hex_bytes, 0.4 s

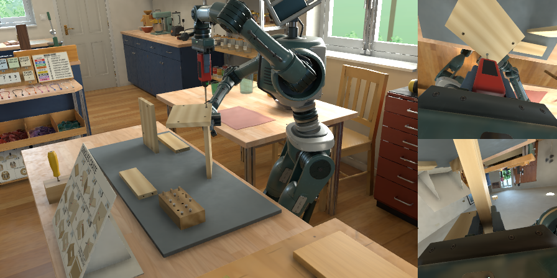R -33 547 1509, -3 2 -100, 100 -1 -3, 18. L -35 301 1520, -1 100 0, -44 0 90, 42. Base. Camera 737, -2 37 93, 100 5 0

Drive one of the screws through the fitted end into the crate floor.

800800800800800800FFF7FB80481B800800800B5B800800800
